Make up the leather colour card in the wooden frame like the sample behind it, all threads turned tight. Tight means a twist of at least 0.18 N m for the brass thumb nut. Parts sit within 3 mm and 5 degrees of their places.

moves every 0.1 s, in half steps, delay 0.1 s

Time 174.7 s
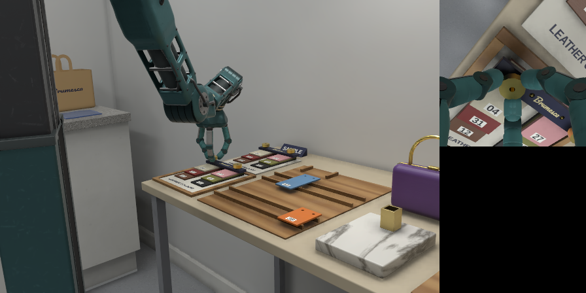C514 R488585570500600499571499430021t500481652i515509652m483510652e476533499

R499500498502600499500t500504498i494497497m506496497
R499500498500600500500t500501500i499499500m501499500
R499498498500570500500t500499500i501500500m499500500
R499498498500496500500t500498500i501501500m499501500
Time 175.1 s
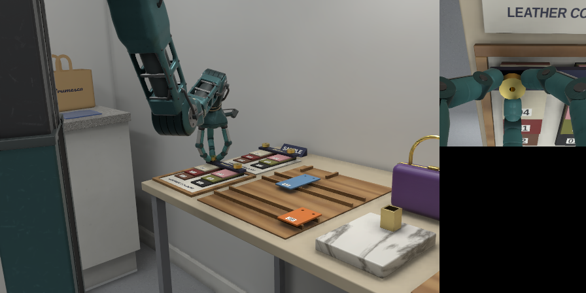C514 R488585570500600500509500400022t500480652i516509652m483510652e470539491

R500498500500432500500t500498500i502501500m498501500
R501498502500404500500t500497500i502501500m497502500
R501498502500398500500i502501500
R500500500500400500500i503502500m498501500
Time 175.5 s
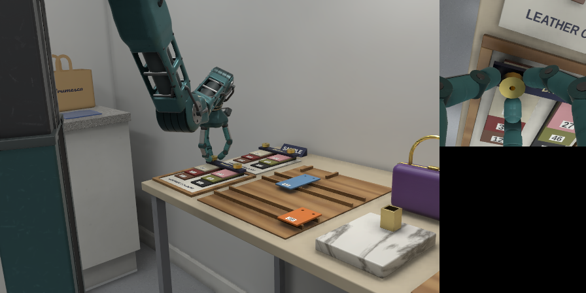C514 R488584570501600500552499414028t500477652i518511652m481511652e472537494

R498500501501400502500t500504500i497498500m504498500
R501500502499400503500i497498500m504498500
R501502502498400501500t500504500m504498500
R501502502500400500500i497498499m503498499
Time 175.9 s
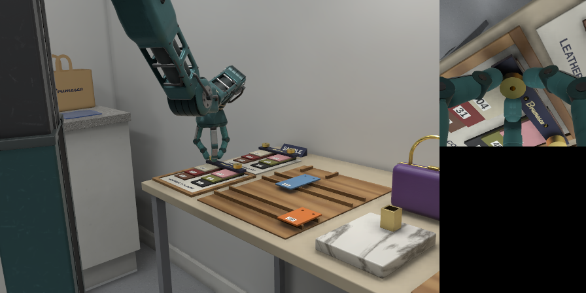C514 R488584570500600500595500470024t500480652i517510652m483510652e478530503

R498502501500430500500t500504498i494496497m506496497
R500500500500504500500t500508496i490494495m510494495
R500498500500570500500t500506497i493496496m508495496
R502498499500598500500t500504499i495497498m506496497
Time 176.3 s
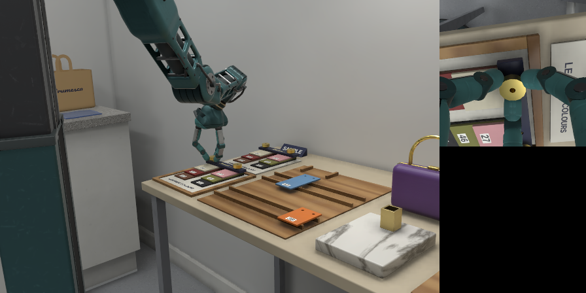C514 R488585570500600500600500494020t500481652i515509652m484509652e480523510

R502498499500600500500t500504498i495497497
R500500500502600499500t500505498i493496497m508495496
R499500498502600499500t500507497i492496496m509495495
R499498498502600499500m509494495
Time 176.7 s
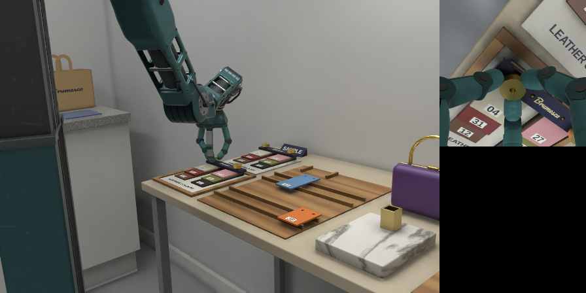C514 R488585570500600499571499429021t500481652i516509652m484509652e476533499

R499498498500598500500t500504498i495497497m505497497
R497498499500598500500t500501500i499499500m501500500
R498498501500570500500t500499500i501500500m499500500
R498498501500498500500t500498500i501501500m499501500
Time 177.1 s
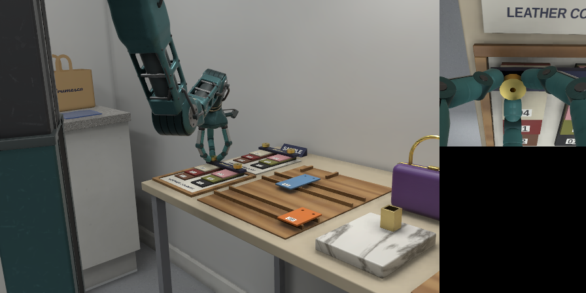C514 R488585570500600500509500400022t500480652i516510652m483510652e470539491

R499498498500432500500t500497500i501501500m498501500
R500498500500404500500t500497500i502501499m498501500
R501498502501400502500m497501500
R500500500501400502500t500498500i503502500
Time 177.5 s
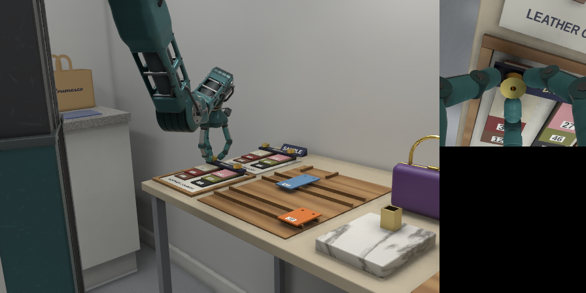C514 R488584570501600500552499414027t500477652i518511652m481511652e472537494

R500500500500400500500t500504500i498499501m504498500
R501500502500400500500t500504500m504498500
R501500502500400500500
R501502502500400500500t500500499i498499499m502499499
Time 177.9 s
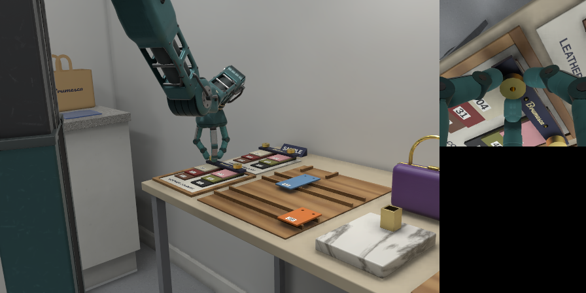C514 R488584570500600500595500470024t500480652i518510652m482510653e478530503

R498502501498430501500t500503499i495497497m506497497
R498500501498504501500t500506497i491495495m509495495
R501500502500568500500t500505498i494496497m508495496
R502498499500598500500t500503499i496498498m506497497
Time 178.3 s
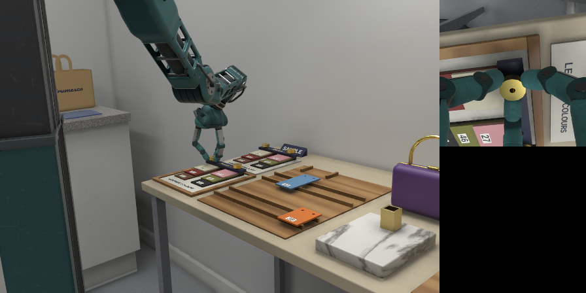C514 R488585570500600499600500494020t500481651i515509651m483510652e480523510

R501498497502602499500t500502499
R501500497502600499500t500503499i495497498m507496497
R499500498500598500500t500505498i494496497m508495496
R497498499500600500500i493496497m509495496
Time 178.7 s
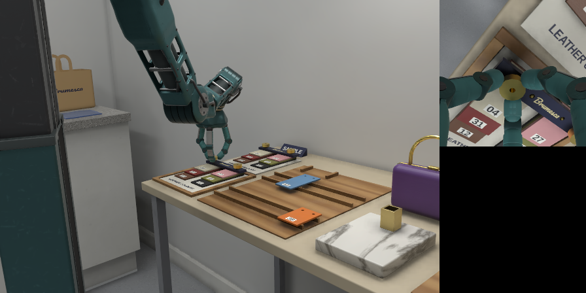C514 R488585570500600500571499430021t500481651i516509651m483510652e476533499

R497498499500600500500t500503499i496497498m505497498
R499500498502600499500t500501500i499500500m501500500
R499498498502584499500t500499500i501500500m499500500
R497498499502548499500t500498500i502501500m499501500
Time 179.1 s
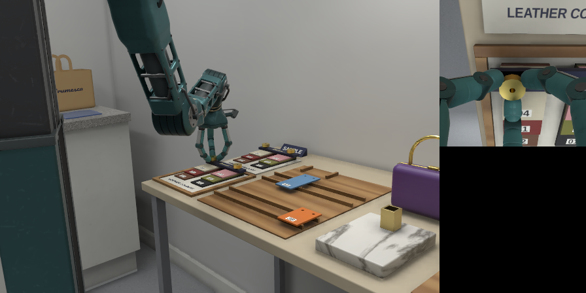C514 R488585570500600500508500400022t500481652i516509651m483510652e470539491

Rt500497500i502501500m498501500
Ri502501500
hold
hold
R502500499498460501500t500498500i502501500m498501500
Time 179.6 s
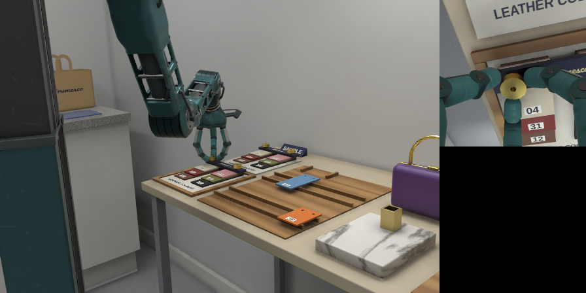C514 R488585570500600500495500400028t500478652i519511652m481511652e468540490

R502498499498420501500
R503496501501402502500t500498501i502501501m498501500
R500498500501400502500
R501500502500400500500
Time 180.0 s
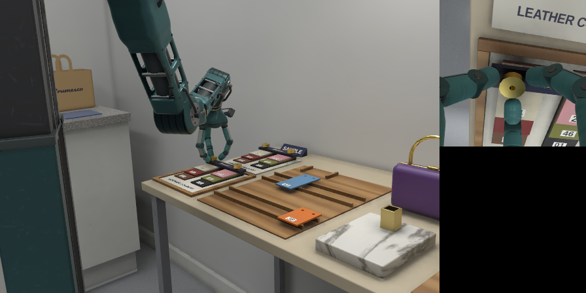C514 R488584570500600500539500408032t500476652i521512652m479512652e472538493

R501500502500400500500t500502500i498499500m502499500
R501500502500400500500t500505500i495497500m504498500
R501500502501400502500t500505500
R501502502501402502500t500504500i496498500m504498500
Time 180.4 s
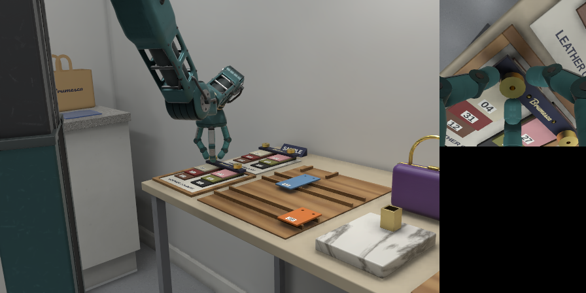C514 R488584570501600500590499457029t500477652i520511653m480512652e478531502

R500502500500414500500t500503499i496498498m504498499
R498500501500480500500t500506497i492495496m507496497
R500500500500554500500t500508496i491495495m509495495
R502498499500594500500t500505498i494496497m507496496
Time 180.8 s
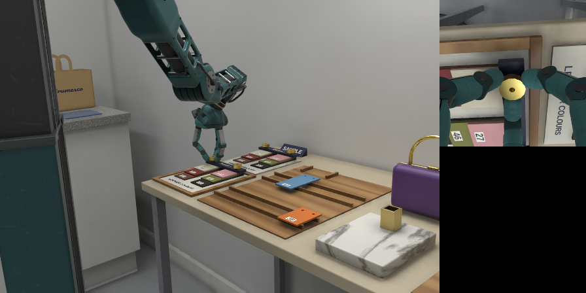C514 R488585570500600500600500506021t500481652i516509652m483510652e480523510

R501498497500600500500
R499498498500600500500t500505498i493496497m508495496
R499500498500600500500t500507497i492496496
R498498501500600500500i491495496m510494495
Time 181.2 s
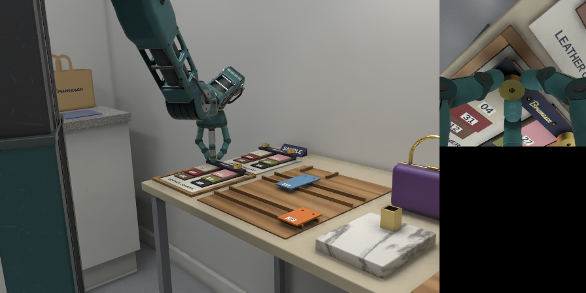C514 R488585570500600499580500441020t500481652i515509652m483510652e476533499

R497498499500598500500t500505498i493496497m508495497
R497498499502598499500t500502499i498499499m503498499
R499498498502586499500t500499500i501500500m499500500
R500496500500520500500t500498500i501501500m499501500
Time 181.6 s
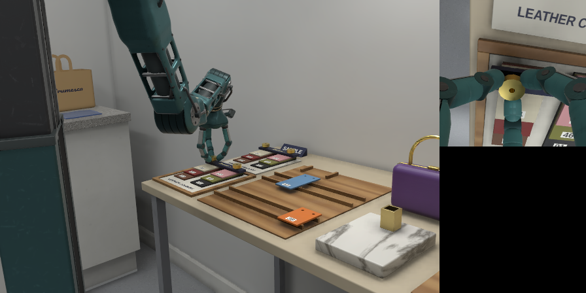C514 R488585570500600499522500402021t500481652i515509652m483510652e470539492

R500496500500448500500t500498500i502501500m498501500
R500498500500408500500t500497500
R500500500500400500500t500497500i503502500m497502500
R500500500500400500500m498501500
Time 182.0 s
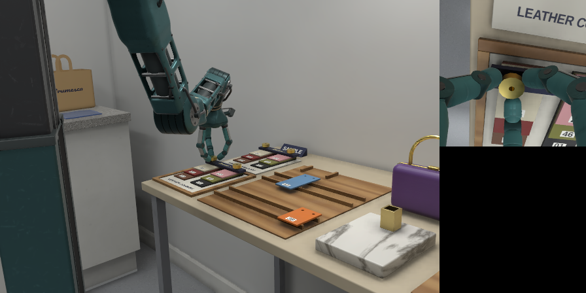C514 R488584570500600500539500408026t500478652i517510652m481511652e472538493

R501500502500402500500t500502500i498499500m503499500
R501500502499402503500t500504500
R501500502499400503500m504498500
R501502502500400500500t500501499i499499499m502499499
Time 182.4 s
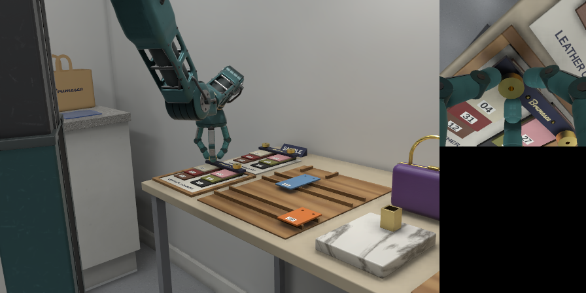C514 R488584570500600500590500456025t500479652i517510652m481511652e478531502

R498502501500414500500t500504498i495497497m506497497
R500500500500480500500t500507497i491495496m509495495
R500498500500554500500i492495496
R502498499500592500500t500507497i492495496m509495495
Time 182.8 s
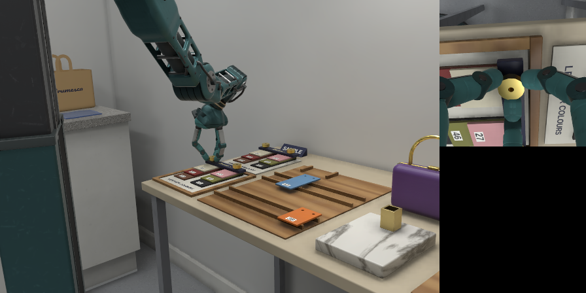C514 R488585570500600500600500505021t500480651i515509651m484509651e480523510

R499498498500600500500m509495496
R499500498500600500500
R497500499502600499500
R499498498502600499500
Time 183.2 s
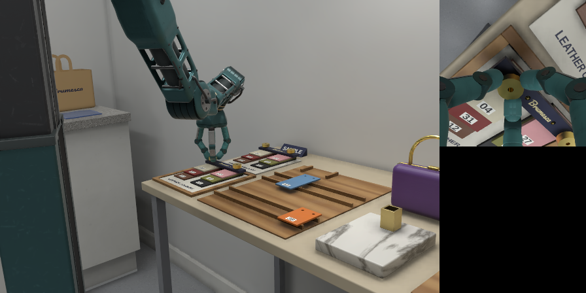C514 R488585570500600499581500441020t500480651i515509651m484509651e476533500

R500498500500600500500t500505498i494497497m507496497
R498498501500600500500t500502499i498499499m502499499
R498498501502586499500t500499500i501500500m499500500
R498498501502520499500t500498500m499501500
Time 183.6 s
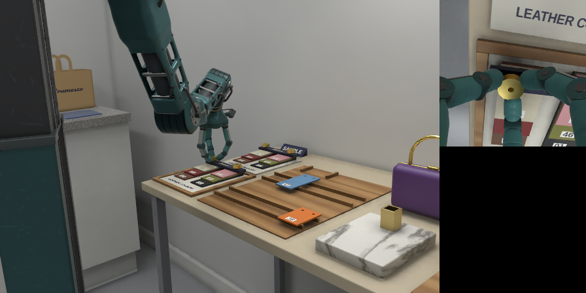C514 R488585570500600499521499402021t500480651i515509651m484509652e470538492

R498498501500448500500t500498500i501501500m499501500
R500498500498408501500t500497500i501501500m498501500
R500498500500400500500t500499500
R500498500500400500500t500499500i502501500m498501500
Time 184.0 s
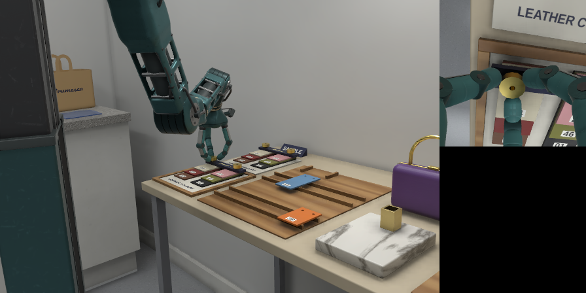C514 R488584570500600500539500408026t500478651i517510651m482511652e472537493

R500500500500400500500t500501501i499500501m502499501
R501500502501400502500t500503501i498499501m503498501
R501502502499400503500
R501502502500400500500t500501500m502499499
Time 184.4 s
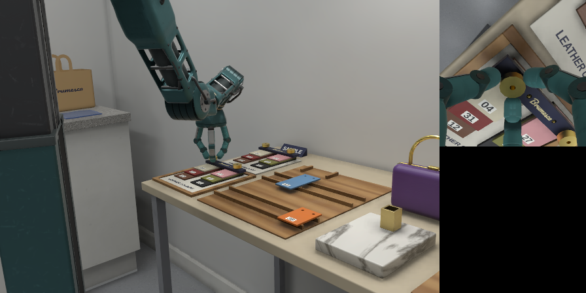C514 R488584570500600500590500457025t500478652i518510652m482511653e478531502

R501502502500414500500t500504498i494497497m507496497
R498500501500480500500t500507497i490494495m510494495
R500498500500554500500t500508496i489494494m511494494
R499498498500592500500i491495496
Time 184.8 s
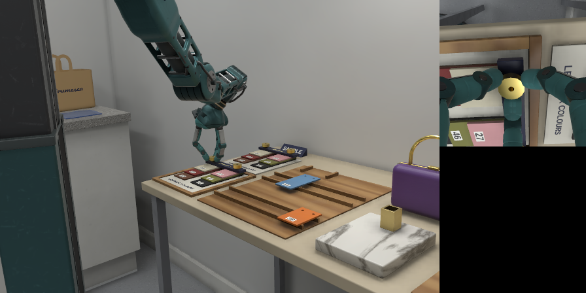C514 R488585570500600500600500505021t500480652i515509652m484509652e480523510

R499498498500600500500t500506498i493496497m509495496
R500498500500600500500t500505498i494497497m507496497
R498498501502600499500t500506497i493496496m508495496
R498498501502600499500t500507497i492495496m509494495
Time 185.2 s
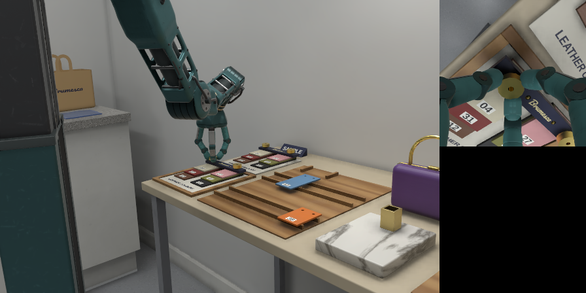C514 R488585570500600499581499441020t500480652i515509652m484509652e477533500

R497498499502600499500t500506498i493496497m508495496
R497498499500600500500t500502500i498499499m503498499
R498498501500594500500t500499500i501500500m499500500
R498498501502560499500t500498500m499501500
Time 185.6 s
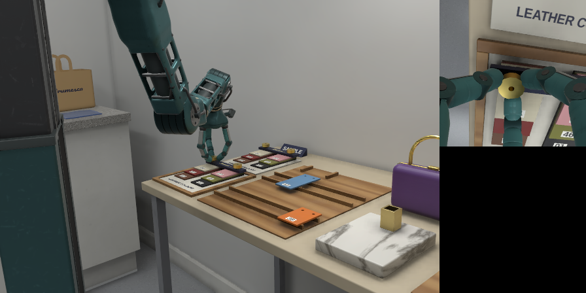C514 R488585570500600499521499402021t500480652i515509652m484509652e470539492

Rt500498500i501501500m498501500
Rt500497500i501501500m498501500
Rt500497500i502501500m497502500
Rt500499500
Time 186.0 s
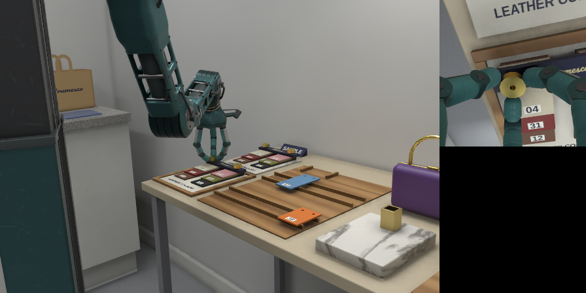C514 R488585570500600501495501400027t500477652i518510652m481511652e468540490

Rt500499500i503502500m498501500
R502500499498480501500m498501500
R502498499498442501500t500499500
R502498499500412500500
